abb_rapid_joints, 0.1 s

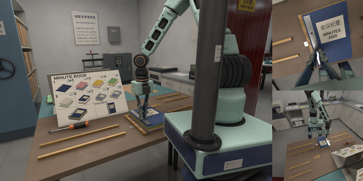R joints 8 29 45 131 -38 34 -129, 333 185 74, 0 0 -100, 26 -97 0, 9. Torso joints 404. Base. Camera -381 355 411, 95 -18 -27, -20 -98 -3
MoveAbsJ [7.8,29.2,44.6,131.0,-38.3,33.6,-128.7], vmax, fine, tool0;
g_MoveTo 9.1;
Set_torso [404.2];
Set_base [0.0,0.0,0.0];

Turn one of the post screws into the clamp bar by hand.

MoveAbsJ [6.7,28.6,43.2,131.1,-37.0,33.1,-124.1], vmax, fine, tool0;
g_MoveTo 0.0;
